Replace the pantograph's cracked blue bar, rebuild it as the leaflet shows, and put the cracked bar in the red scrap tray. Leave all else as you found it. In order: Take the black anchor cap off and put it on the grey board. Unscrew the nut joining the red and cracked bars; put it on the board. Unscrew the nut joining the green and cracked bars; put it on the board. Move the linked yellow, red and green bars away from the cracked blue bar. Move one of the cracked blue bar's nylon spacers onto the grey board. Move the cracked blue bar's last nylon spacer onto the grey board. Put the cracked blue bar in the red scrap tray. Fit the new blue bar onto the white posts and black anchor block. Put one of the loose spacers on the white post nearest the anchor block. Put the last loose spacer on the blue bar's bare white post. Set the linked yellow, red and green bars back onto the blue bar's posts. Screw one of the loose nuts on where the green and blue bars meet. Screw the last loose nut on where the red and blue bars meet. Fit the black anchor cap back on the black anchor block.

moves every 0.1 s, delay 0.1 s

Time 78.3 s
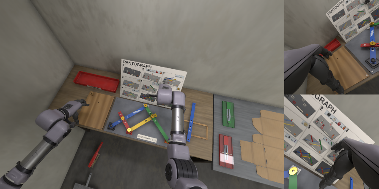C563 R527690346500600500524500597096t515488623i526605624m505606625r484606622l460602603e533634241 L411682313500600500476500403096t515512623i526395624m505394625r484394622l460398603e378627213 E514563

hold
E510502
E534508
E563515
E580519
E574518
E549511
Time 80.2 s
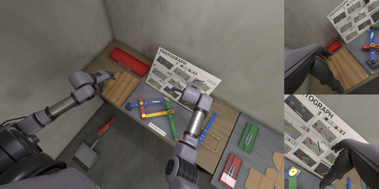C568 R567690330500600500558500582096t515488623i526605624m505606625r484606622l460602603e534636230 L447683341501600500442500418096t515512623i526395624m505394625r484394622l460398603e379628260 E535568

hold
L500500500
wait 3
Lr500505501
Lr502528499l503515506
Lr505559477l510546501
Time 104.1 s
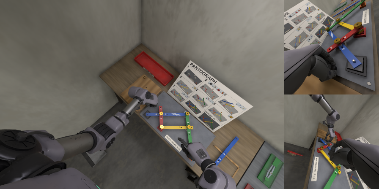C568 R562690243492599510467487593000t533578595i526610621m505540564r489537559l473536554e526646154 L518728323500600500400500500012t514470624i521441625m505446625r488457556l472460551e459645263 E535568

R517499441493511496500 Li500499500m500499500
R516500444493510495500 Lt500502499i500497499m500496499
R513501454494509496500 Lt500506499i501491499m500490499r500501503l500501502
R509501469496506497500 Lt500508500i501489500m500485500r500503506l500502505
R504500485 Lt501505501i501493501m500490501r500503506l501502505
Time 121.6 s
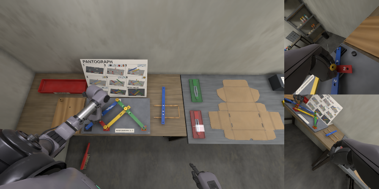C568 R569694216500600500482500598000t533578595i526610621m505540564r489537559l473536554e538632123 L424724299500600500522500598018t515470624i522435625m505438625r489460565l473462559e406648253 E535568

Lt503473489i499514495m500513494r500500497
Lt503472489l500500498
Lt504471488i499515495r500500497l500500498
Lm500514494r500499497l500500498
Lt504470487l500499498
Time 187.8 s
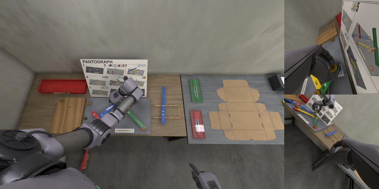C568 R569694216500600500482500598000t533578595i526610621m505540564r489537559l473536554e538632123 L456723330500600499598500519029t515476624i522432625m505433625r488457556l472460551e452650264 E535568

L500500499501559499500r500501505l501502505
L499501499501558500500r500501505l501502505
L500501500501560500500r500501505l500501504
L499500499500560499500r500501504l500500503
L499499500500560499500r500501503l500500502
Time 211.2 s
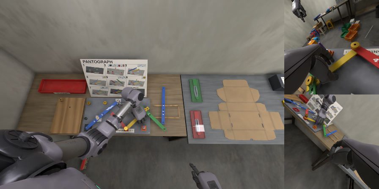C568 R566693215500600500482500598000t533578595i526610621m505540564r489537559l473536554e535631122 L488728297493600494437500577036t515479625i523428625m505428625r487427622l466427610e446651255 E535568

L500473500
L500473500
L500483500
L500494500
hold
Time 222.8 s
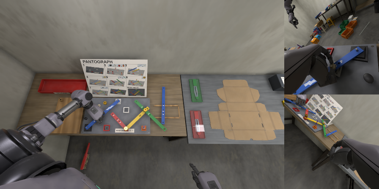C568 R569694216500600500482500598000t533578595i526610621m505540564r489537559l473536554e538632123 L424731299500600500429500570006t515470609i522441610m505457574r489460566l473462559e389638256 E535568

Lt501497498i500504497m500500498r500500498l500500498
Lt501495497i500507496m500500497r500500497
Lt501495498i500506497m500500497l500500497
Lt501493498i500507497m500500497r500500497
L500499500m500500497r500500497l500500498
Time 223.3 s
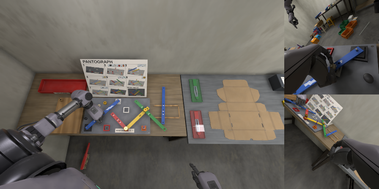C568 R569694216500600500482500598000t533578595i526610621m505540564r489537559l473536554e538632123 L424731299500600500429500570006t515470608i522441609m505457571r489460563l473462557e389638256 E535568

L500492500t501496499i500505498m500500497l500500498
L500484500t501497499i500504499m500500497r500500497l500500498
L499476501t500498499i500503499m500500497r500499498l500499498
L497474504m500499498
L491481513t500497499
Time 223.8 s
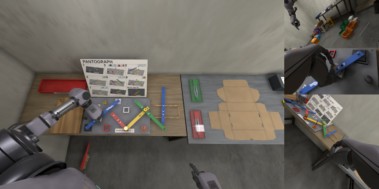C568 R569694216500600500482500598000t533578595i526610621m505540564r489537559l473536554e538632123 L424724299500600500429500570005t515470608i522442610m505457566r488459559l473462554e384634257 E535568

L485491523
L481500531t501495498i500504498
L480507532
L485518524
L491528514
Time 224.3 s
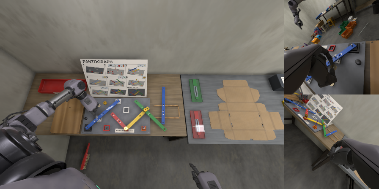C568 R566693215500600500482500598000t533578595i526610621m505540564r489537559l473536554e535631122 L413721311500600500429500570006t515470608i522442610m505456566r488459559l473461553e380629265 E535568

L497532505t501494498i500505498m500500499r500499499l500499499
L500528501i500506497m500500498r500499498
L500519499t501493498i500507497l500499498
L500512499t501495498i500506497
L500506500t500498499i500502499m500500501r500500501l500501500
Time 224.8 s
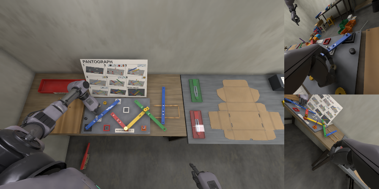C568 R569694216500600500482500598000t533578595i526610621m505540564r489537559l473536554e538632123 L414735314500600500429500570006t515469609i522442610m505456564r488458557l472460552e396638271 E535568

Lt500500499i500499500
Lt500501500l500500501
Li500498500
Lt500502500i500498500
Lt500504500i500496500
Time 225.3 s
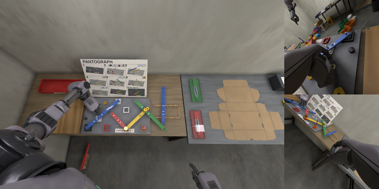C568 R566693215500600500482500598000t533578595i526610621m505540564r489537559l473536554e535631122 L412735313500600500429500571008t515471608i522441610m505456565r488458558l472460552e395638270 E535568

Lt501506500i501492500m500500503r500501502l500501502
L500500500t500503500i500494500m500501505r500501505l500501504
Lt500500501m500500506r500502506l500502505
Lt500498500m500500505r500501505l500501504
Lt500499500m500500504r500501503l500501503
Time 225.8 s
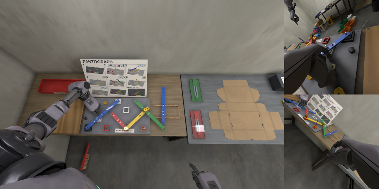C568 R566693215500600500482500598000t533578595i526610621m505540564r489537559l473536554e535631122 L412735313500600500429500571015t515475609i523434610m505456571r489460563l473462557e395638270 E535568

hold
Lr500500501
hold
L500499500
L500492500
L500482500
L499470501
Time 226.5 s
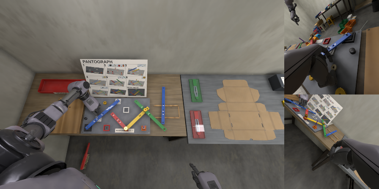C568 R569694216500600500482500598000t533578595i526610621m505540564r489537559l473536554e538632123 L415734314500600500429500570014t515474608i523433610m505457574r489460566l473463559e396638271 E535568

L499462500
L499464500
L500473499
L501486500
L501495500
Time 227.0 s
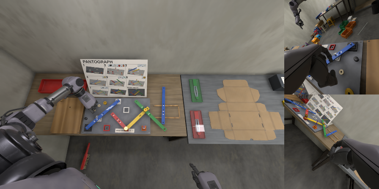C568 R566693215500600500482500598000t533578595i526610621m505540564r489537559l473536554e535631122 L412717313499600500429499571014t515474608i523433610m505457574r489460566l473463559e379627268 E535568

hold
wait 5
L499500500
hold
hold
hold
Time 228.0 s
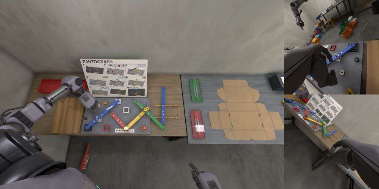C568 R569694216500600500482500598000t533578595i526610621m505540564r489537559l473536554e538632123 L414718314500600500429500570014t515474608i523433610m505457574r489460566l473463559e381627269 E535568

Lt500500501i500499502m500500501
Lt500506508i501491510m500499512r500501505l500500502
Lt499520515i502477516m500490532r500499525l501503514
Lt500530514i503469512m500462546r499473550l499489539
Lt500531506i502474504m500441537r496446549l492457546
Li501488499m500456517r495438527l487437527
Li501494498m500475501r497464506l490452506
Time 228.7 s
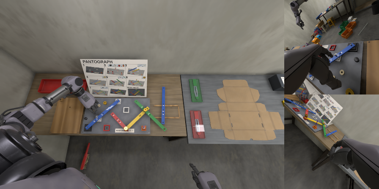C568 R566693215500600500482500598000t533578595i526610621m505540564r489537559l473536554e535631122 L412717313500600500429500571078t515504625i525400626m505422623r488436617l471451600e378626268 E535568

Lm500489499r498483498l495474494
Lr499493499
Ll499496498
hold
hold
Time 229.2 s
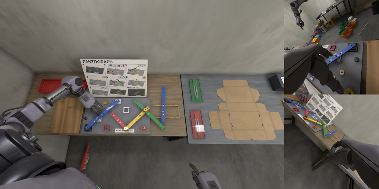C568 R566693215500600500482500598000t533578595i526610621m505540564r489537559l473536554e535631122 L412717313500600500429500571096t515512623i526398625m505394625r484394622l461399604e378626268 E535568

L512500494499502501500t500493501i500501500m500503500r500502500l501503501
L525499489498504503500t500490501i500505500m500507500r501506500l501505503
L538498483497506504500t500488501i499507500m500510500r501509500l502507503
L540498482496507504500t500489500i500506498m500511500r501510500
L530502487497505503500t500489500i500504498m500511500r501510500l501505502
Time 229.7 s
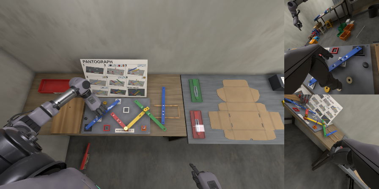C568 R569694216500600500482500598000t533578595i526610621m505540564r489537559l473536554e538632123 L425717309496600497434499575082t515501624i525406627m505402625r485402622l462405606e385632266 E535568

L518507492498503502500t500489500i500504499m500511500r501510500l501506503
L506507497i499507500m500511500r501511500l502508502
L502504499t500494500i499510500m500510500r501511500l502510501
Lt500496500i499510500m500505500r501510500l502510500
Lt500497500i500505500m500505500r500504500l501505500
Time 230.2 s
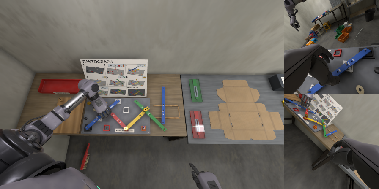C568 R566693215500600500482500598000t533578595i526610621m505540564r489537559l473536554e535631122 L429718305493600495437500577054t515487624i524417625m505419625r486419622l464417609e391639262 E535568

Lt500497500i500505500m500504500r500503500l501504500
Lt500501500i500501500m500500501
Lt500496500i500503500m500501500
Lt500499500m500501500
Li500501500
Lt500495500i500503500m500503500
L500501500t500499500i500501500m500501500
L500507500
L500514501500499500500i500499500m500499500
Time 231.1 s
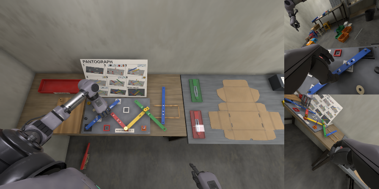C568 R566693215500600500482500598000t533578595i526610621m505540564r489537559l473536554e535631122 L429719305493600495437500577041t515481624i523425625m505425625r487423622l466423609e392639262 E535568

L501519501
L500520501
L500518500
L500514500
L500508500
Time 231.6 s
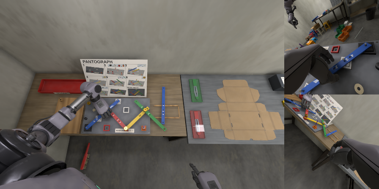C568 R569694216500600500482500598000t533578595i526610621m505540564r489537559l473536554e538632123 L431728307493600494436500577044t515482624i523424625m505424625r487423622l466423609e401643263 E535568

hold
hold
Lt500498500i500502500m500502500r500502500l500502500
Lt500495500i499505500m500505500r501506500l501506500
Lt500492500i499508500m500509500r501509500l502509500
Lt500490500i499510500m500510500r501511500l502510500
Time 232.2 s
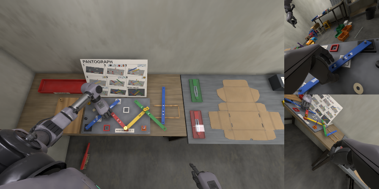C568 R566693215500600500482500598000t533578595i526610621m505540564r489537559l473536554e535631122 L429729306493600495436500577040t515481624i523426625m505426625r487425622l466425609e400643263 E535568

Lt500489500i499511500m500511500r501511500l502510500
Lt500489500i499508500r501506499l502509500
Lt500499500i500501500m500505500r501506499l501505500
Lt501491497i499507498m500503499r500505500l501504500
Lt503471488i499517494m500508496
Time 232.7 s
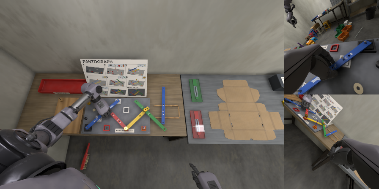C568 R569694216500600500482500598000t533578595i526610621m505540564r489537559l473536554e538632123 L431730307493600495436500577019t515471625i522436626m505438626r488439622l469440609e402644263 E535568

Lt506455475i498526488m500512493r500506498
Lt507451470i498528486m500514492r501509496l500501500
Lt507451470i497530486m500516493r501510496l500501500
Lr501509496l500502500
Lt507453471
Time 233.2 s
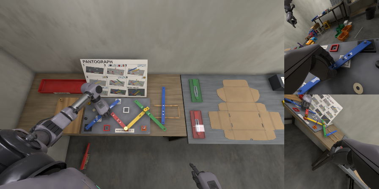C568 R566693215500600500482500598000t533578595i526610621m505540564r489537559l473536554e535631122 L429729306493600495436500577015t515468624i522437626m505438625r488440622l470443609e400643263 E535568

Lt507456474i498528487m500515493r501508497
Lt506460479i498525489m500513494r501507497
Lt505463481i498524490
Lt505465484i498522491m500511495r500506497
L500496500t504467485i498521492
L500492500r500505498
L500489500t504468485i498520492
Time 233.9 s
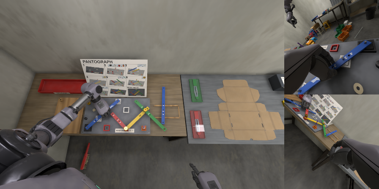C568 R569694216500600500482500598000t533578595i526610621m505540564r489537559l473536554e538632123 L432730307493600495436500577016t515469624i522437626m505438625r488440621l470444609e402644263 E535568

L500490500t504467485i498521492
L500489500t504466484
L500488500t505463482i498523491m500512495
L500483500i498524490
L500479500
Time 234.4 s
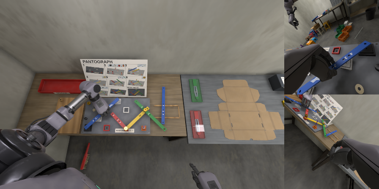C568 R569694216500600500482500598000t533578595i526610621m505540564r489537559l473536554e538632123 L431723307493600495436500577016t515468624i522437626m505438626r488440622l470444609e396641263 E535568

L499479501
L499483500i498523490
L500490500
hold
hold
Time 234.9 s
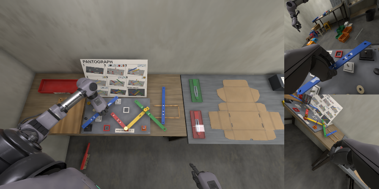C568 R566693215500600500482500598000t533578595i526610621m505540564r489537559l473536554e535631122 L429714306493600495436500577016t515469624i522437626m505438626r488440622l470444609e388636262 E535568

hold
B500503505
B501512518
B503524536
B504535552
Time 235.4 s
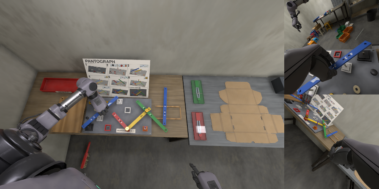C568 R565693217500600500480500598000t533578595i526610621m505540564r489537559l473536554e535631122 L427714306494600494435500576016t515469624i522437626m505438626r488440622l470444609e388636263 E535568

B504541561
B504541562
B504536555
B503526540
B502514521
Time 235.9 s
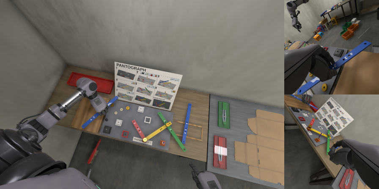C568 R568695216500600500481500598000t533578595i526610621m505540564r489537559l473536554e537633121 L430716306493600495435500576016t515469624i522437626m505438626r488440622l470444609e392638262 E535568

hold
hold
hold
hold
hold
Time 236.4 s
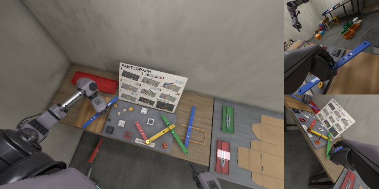C568 R562695215500600500482500598000t533578595i526610621m505540564r489537559l473536554e531633122 L425717306493600494436500577016t515469624i522437626m505438626r488440622l470444609e384639263 E535568

hold
L495500505501491499500
L490500512501481498500
L482500520502468497500
L478500525502459496500
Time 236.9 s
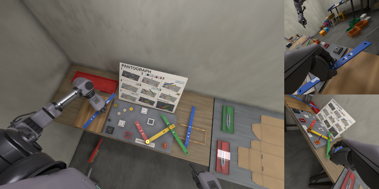C568 R562696215500600500482500598000t533578595i526610621m505540564r489537559l473536554e531633122 L422717310497600495419501559016t515469624i522437626m505438626r488440622l470444609e377632265 E535568

L475499529501454496500
L476499532500454496500
L479500535500455497500
L480500539499455498500
L482500542499458498500
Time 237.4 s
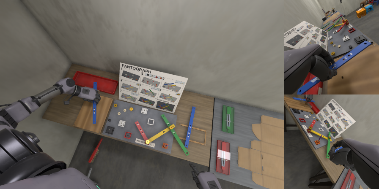C568 R562696215500600500482500598000t533578595i526610621m505540564r489537559l473536554e531633122 L412717325505600496400505492016t515469624i522437626m505438626r488440622l470444609e366620268 E535568

L485500546498460499500
L488500549498462500500
L490500551498463501500
L490500552498463502500
L490501550498465502500
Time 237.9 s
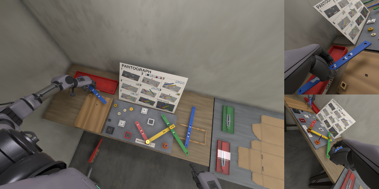C568 R562696215500600500482500598000t533578595i526610621m505540564r489537559l473536554e531633122 L404716351508600496433503426016t515469624i522437626m505438626r488440622l470444609e371624271 E535568

L492503545498469502500
L493507537499474502500
L496514523500483501500
L498518511500492501500t504464483r500506498
L499514504500497501500
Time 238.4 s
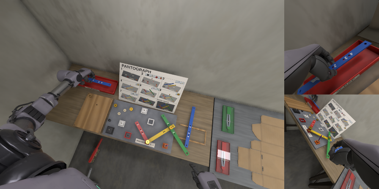C568 R562696215500600500482500598000t533578595i526610621m505540564r489537559l473536554e531633122 L401720367509600496464500407016t515469624i522437626m505438626r488440622l470444609e382632275 E535568

L500507502
hold
hold
L500500500501500500500
hold
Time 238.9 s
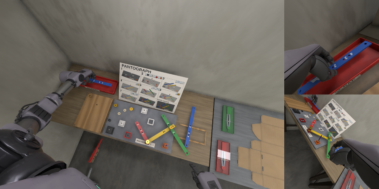C568 R562696215500600500482500598000t533578595i526610621m505540564r489537559l473536554e531633122 L401723367508600496465499406016t515469624i522437626m505439626r488440622l470444609e386634276 E535568

hold
hold
L499506501501500499500
L499514501502500498500
L499523501502501498500
